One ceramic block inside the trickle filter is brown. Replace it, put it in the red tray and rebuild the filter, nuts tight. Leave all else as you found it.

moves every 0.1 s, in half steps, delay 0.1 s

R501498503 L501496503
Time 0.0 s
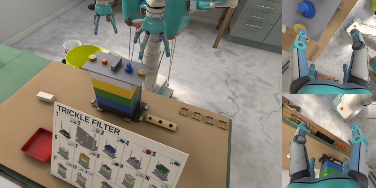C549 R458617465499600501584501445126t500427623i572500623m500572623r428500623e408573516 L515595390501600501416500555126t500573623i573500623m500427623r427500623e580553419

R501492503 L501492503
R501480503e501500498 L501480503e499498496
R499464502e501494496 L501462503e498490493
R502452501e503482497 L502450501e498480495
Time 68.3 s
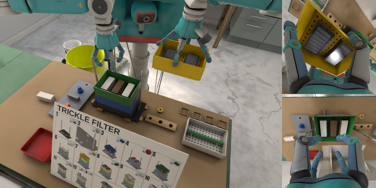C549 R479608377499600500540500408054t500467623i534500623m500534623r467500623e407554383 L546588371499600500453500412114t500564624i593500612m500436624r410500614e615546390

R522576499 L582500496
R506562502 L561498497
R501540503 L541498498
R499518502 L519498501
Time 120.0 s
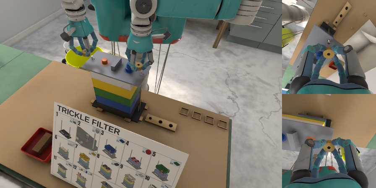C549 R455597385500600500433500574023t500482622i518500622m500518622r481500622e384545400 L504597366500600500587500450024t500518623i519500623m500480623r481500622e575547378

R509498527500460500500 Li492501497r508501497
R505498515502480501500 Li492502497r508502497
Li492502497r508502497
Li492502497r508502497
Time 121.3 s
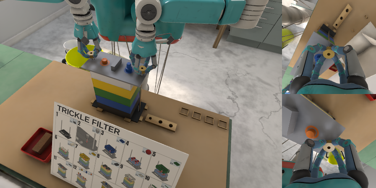C549 R457602386500600500416500555023t500482622i518500622m500518622r481500622e385548398 L507602367500600500587501450024t500518623i519500623m500480623r481500622e579549378

Li491502497r508502497
R499498502 Li491502497r508502497
Li491502496r508502496
L499498502i492502496m500506498r508502497
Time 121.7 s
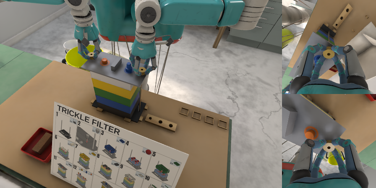C549 R457603386500600500416500555023t500482622i518500622m500518622r481500622e385549398 L507603367500600500587500450025t500518623i519500623m500480623r481500622e579550378

R499502502 L499502502i492502496r508502497
R499506502 L501506503i492502496r508502496
R499508502 L501508503i492502496r508502496
R499508502500508500500 L500508500500506500500i492502496r508502496
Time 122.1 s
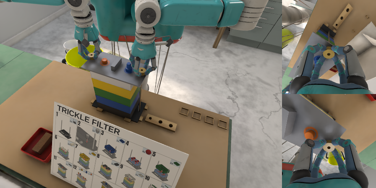C549 R457604386500600500416500555023t500482622i518500622m500518622r481500622e385550398 L507605367500600500587500450025t500518623i519500622m500480623r481500622e579551378

R499504502500544500500t500508496i490499496 L499504502498542499500i492502497r508502497
R499502502500582500500 L500500500498582499500t500495497i491502496m500507497r508502496
R497502501502600501500e499490502 L500500500499602497500t500494497i490502496m500509497r510502496
R497502501502604501500 L498500499499606497500t500493497i488502495m500510496r511502495
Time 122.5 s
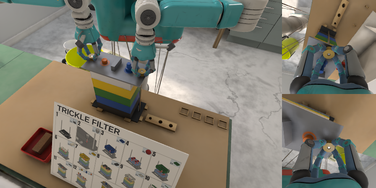C549 R457605386500600500444500583023t500482622i518500622m500518622r482500622e385549398 L507605367499600500560500420024t500518622i519500622m500480623r481500622e579552377

R497502501500606500500 L498500499500606500500i488502495m500511496r512502495
R499502504500606500500 L498500499500606500500i488502495r512502495
R499502504501606498500 L498500499498606499500i488503495r512503495
R499502504501606498500e499488504 L498500499498606499500i488503495r512503495
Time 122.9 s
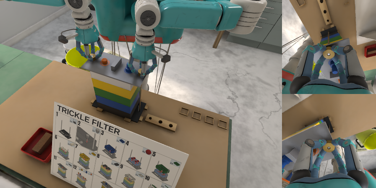C549 R457605386500600500518500598023t500482622i518500622m500518622r481500622e385547398 L507605367500600500486500401024t500517622i518500622m500480623r481500622e579553377

R499502504502606501500 L498500499498604499500t500493497i488503495r511503495
R499502502502606501500 L498500499498604499500i488503495r511503495
R499502504503604499500 L498500499498604499500i488503495r512503495
R499502504501604498500 L497500501498604499500i488503495r512503495
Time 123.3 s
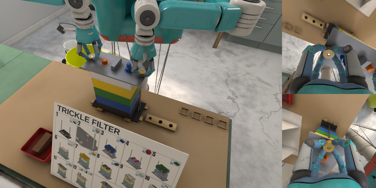C549 R457605386500600500582500557023t500482622i518500622m500518622r481500622e385545398 L507605367500600500421500439024t500517622i518500622m500480623r481500622e578554377

R499502504503606499500 L497500501498606499500i488503495r512503495
R499502504503606499500e501490503 L497500501498606499500i488503495r512503495
R499502504502604501500 L499500502498604499500i488503495r512503495
R499502504502606501500 L499500502500604500500i488503495r512503495
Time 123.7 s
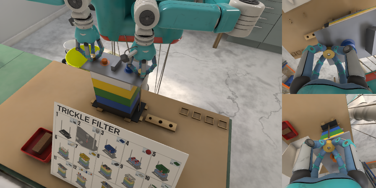C549 R457605387500600500598500483023t500482622i518500622m500518622r481500622e386543399 L506605367500600500401500512024t500517622i518500622m500480623r481500622e578555377

R499502502501606498500 L497500501501606498500i488503495r512503495
R499502502501606498500e503486503 L499500502498606499500i488503495r512503495
R501502504503606499500 L499500502498606499500i488503495r512503495
R501502503503604499500 L499500502500604500500i488503494r512503494
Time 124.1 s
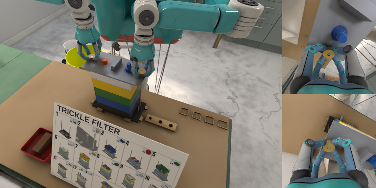C549 R457605387500600499566499425023t500482622i518500622m500519622r481500622e386541399 L506605367500600500430500572024t500517622i518500622m500480623r481500622e578556377

R499502502501604498500 L499500502500604500500i488503494r512503494
R501502503500606500500 L499500502498606499500i488503495r512503495
R501502503502606501500 L499500502498606499500i488503495r512503495
R499502502503606499500 L500500500499606497500i488503495r512503495
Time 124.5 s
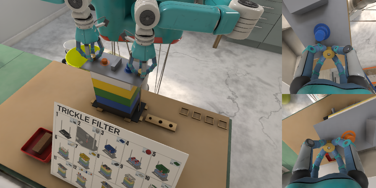C549 R457605386500600500484499401023t500482622i518500622m500519622r481500622e387539399 L507606367500600500510500599024t500517622i518500622m500480623r481500622e578557377

R499502502501606498500 L500500500501606498500i488503495r512503495
R499502502501606498500e503488503 L500500500500606500500i488503495m500510496r512503495
R501502503501606498500 L500502500500604500500i488503495r512503495
R501502503501598498500 L500500500498598499500i488503495r512503495
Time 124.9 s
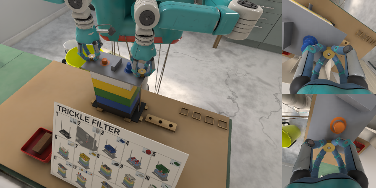C549 R457605386500600500419500441023t500482622i518500622m500518622r482500622e387537400 L507606367500600500577500564024t500517622i518500623m500480623r481500622e578558377

R499502502500562500500 L500500500498562499500i488503495r512503495
L499500502500524500500i488503494r512503494
Li488503494r512503495
Li488503494r512503494
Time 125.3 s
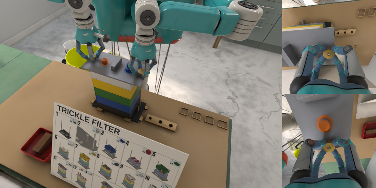C549 R457605386500600499403500474023t500482622i518500622m500518622r482500622e387536400 L507606367500600500595500531024t500517622i518500622m500480623r481500622e578558377

R499500502t500505498i492499497m500491496r508499497 Lt500494497i491502496m500507497r509502496
R499490502t500502499i497500499m500497499r503500499 L498490499t500498499i497501499m500503499r503501499
R499482502501494498500t500499500i501500500m500501500r499500500 L498480499500492500500t500501500i501500500m500499500r499500500
R501482503500458500500t500498500i502500500m500502500r498500500 L498480499498454499500t500502500i502500500m500498500r498500500
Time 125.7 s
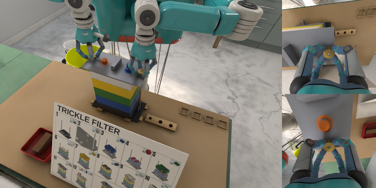C549 R457605386500600500404500474025t500481622i519500623m500519623r481500622e387536400 L507605367500600501595500531025t500518623i519500623m500480623r481500623e578557377

R501488504498418499500t500497500i503500500m500503500r497500500 L499486502498414499500t500503500i503500500m500496500r497500500
R499496504500400500500i504500500m500504500r497500500e498506499 L499496502500396500500t500503500i503500500r497500500
R498498499499396502500t500497500i504500500r497500500 L500498500501392503500t500504500i504500500m500497500r497500500
R500498500497394501500m500503500r497500500 L501498503501390503500t500503500m500498500r497500500
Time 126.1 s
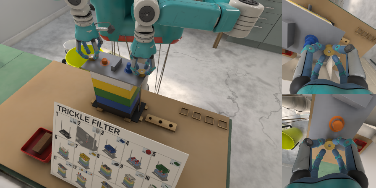C549 R457603386500600500443500418032t500477622i523500623m500523622r478500622e386537400 L506603367500600500550500587033t500523623i523500623m500476623r478500622e578555377

R501498503498396499500t500498501r498500501 L501498503499392502500
R499498502499396502500m500502501r498500501 L499496502500392500500t500501500
R499498502499396502500i501500501 L499498502502390501500
R501498503500396500500t500499500e501508498 L501498503501390503500i501500500
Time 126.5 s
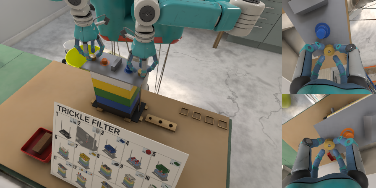C549 R457603387500600500507500400036t500475623i524500623m500525623r475500623e386540400 L507603367500600500481500598036t500524623i524500623m500475623r476500622e578554377

R501498503500396500500i501500500 L501498503499392502500
R499496502497396501500 L499496502500390500500
R499498502497396501500 L499496502500390500500
R499498502499396502500e499508497 L499498502500392500500
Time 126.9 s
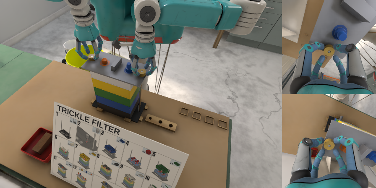C549 R457603386500600500575500434037t500475623i525500623m500525623r475500623e386542399 L507603367500600500415500553036t500525623i525500623m500475623r476500622e578553377

R501498503499396502500 L499498502501392503500t500501500
R501498503500396500500 L499498502501392503500
R499498502500396500500 L501498503500392500500
R499496502497396501500e498504499 L501498503500392500500
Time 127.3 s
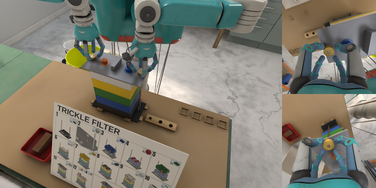C549 R457603387500600500600500506037t500475623i525500623m500525623r475500623e385544399 L507603367500600500403500476037t500525623i525500623m500475623r476500622e578552377

R499496502497396501500 L499496502500390500500
R501498503499396502500 L499496502500390500500
R499498502500398500500 L499498502499392502500
R500498500500396500500 L499498502501392503500
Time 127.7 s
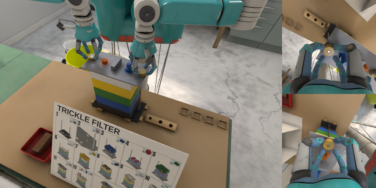C549 R457603387500600500567500574037t500475623i525500623m500525623r475500623e385546398 L507603367500600500451500413037t500525623i525500623m500475623r476500622e578550378

R500498500497396501500e498506499 L501498503502392501500r499500501
R499498502497396501500 L501496503500390500500
R499496504500396500500 L499496502500390500500
R501498504500394500500 L499498502499390502500
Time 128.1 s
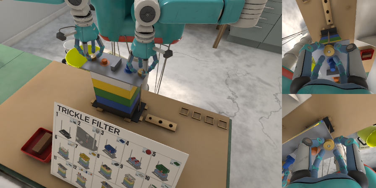C549 R457603387500600500486500599037t500475623i525500623m500525623r475500623e385549398 L507603367500600500539500408037t500525623i525500623m500475623r475500623e578547378

R501498503498396499500 L499500502500400500500
R500498500497396501500e498504499 L501506503500438500500
R499498502499404502500 L499512502500476500500
R501506503500440500500
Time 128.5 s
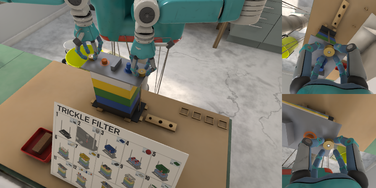C549 R457603387500600500422500562037t500475623i525500623m500525623r475500623e385550397 L507605367500600500578500437037t500525623i525500623m500475623r475500623e578547378

R501514503500478500500
R499510502 L499498502
hold
hold
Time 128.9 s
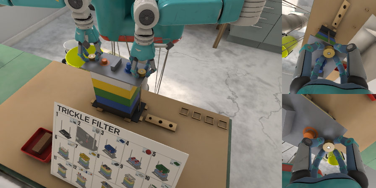C549 R457605387500600500416500554037t500475623i525500623m500525623r475500623e385552397 L507605367500600500578500438037t500525623i525500623m500475623r475500623e578547378

R501496503500504500500t500504500i496500500m500495500r504500500 L501498503500504500500t500497500i497500500m500504500r505500500
Rt500505500m500494500r505500500 Lt500496500i496500500m500505500
R502498501500504500500t500505500i496500500r505500500 L501496503500504500500i496500500r506500500
R500498500500512500500t500505500i496500500m500494500r505500500 L499496502500512500500t500496500i496500500m500505500r506500499
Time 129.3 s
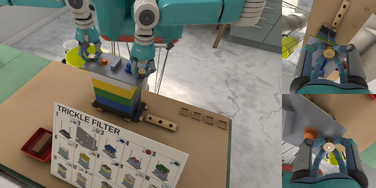C549 R457605387500600500417500556028t500479623i522500623m500521623r479500623e385552397 L507605367500600500576500436030t500522623i522500623m500479623r479500623e578547378

R499498502500550500500t500504500i496500500r504500500 L499498502500548500500t500496500i496500500m500504500r502500499
R499498502500588500500t500501500i498500500m500498499r501500500 L499498502500586500500t500496500i496500500m500501500r500500499
R501498503500606500500t500504498i496500498m500494497r506500497 L501498503500604500500t500498499i496500498m500504498r505500498
R499498502501612498500t500507496i491500496m500489495r511500495 L499498502498610499500t500496497i492500496m500509495r510500496
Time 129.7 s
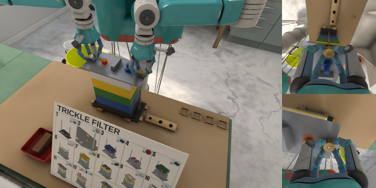C549 R457605387500600500459500591025t500481624i520500623m500519623r481500623e385551397 L507605367500600500533500405026t500520623i519500623m500481623r480500623e578549378

R499498502501612498500m500490495r510500495e496486505 L499498502498610499500t500492496i488500494m500514493r515500494
R499496502500612500500i492500497r508500496 L499496502498610499500i489500495m500512494
R499496502500612500500i493500497m500491496 L500496500500610500500t500493497r513500495
R499496502501610498500 L500496500500608500500
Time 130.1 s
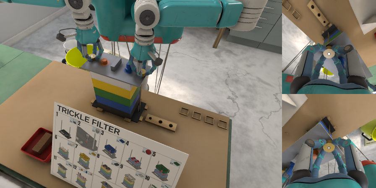C549 R457605386500600500540500592023t500481623i519500622m500518623r482500623e385549398 L507605367500600500453500412023t500519622i519500622m500482622r482500623e578551377

R499496502501612498500 L499496502498608499500m500512495
R499496502502612501500 L499496502498610499500
R499496502502612501500t500507497i492500497m500490496r510500496e504482501 L499496502498610499500
R501496504501612498500 L499496502498610499500
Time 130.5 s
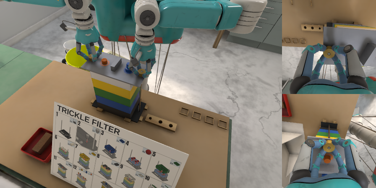C549 R457606386500600500591500541023t500481623i519500622m500518623r482500623e385548398 L507605367500600500407500464023t500519622i519500622m500482622r482500623e579552377

R501496504501610498500i491500496m500489495 L499496502498608499500
R499496504501610498500i493500497m500490496r509500496 L499496502499610497500
R501496504500612500500i492500496m500489495r511500495 L499496502498610499500
R501496504502612501500t500508496i490500495m500488494r512500494 L499496502500610500500t500495497i491500496m500510495r511500495
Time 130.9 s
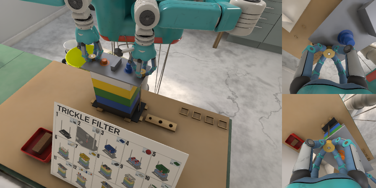C549 R457606386500600499587500451023t500481623i519500622m500518623r482500623e386545398 L507606367500600500415500552023t500519622i519500622m500482623r482500623e578554377

R501496503503612499500t500509496m500487493 L499496502500610500500t500496498i493500497m500508496r509500496
R501496504501610498500e499488504 L499496502498608499500m500508497
R501496504501610498500m500487494 L499496502498608499500
R501496503501612498500 L499496502498610499500t500494498i491500496m499509496r511500495
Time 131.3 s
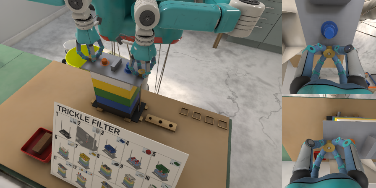C549 R457606386500600500533500406023t500482622i519500622m500518623r482500622e386543399 L507606367500600500470500595024t500519622i519500622m500482623r482500623e578555377

R501496503501612498500 L499496502500610500500t500495498i493500497m499508496r510500496
R501496503500612500500e504484501 L499496504500610500500m499508496
R501496503500612500500 L499496502498610499500t500496498r509500496
R501496503501612498500 L501496503498610499500t500495498
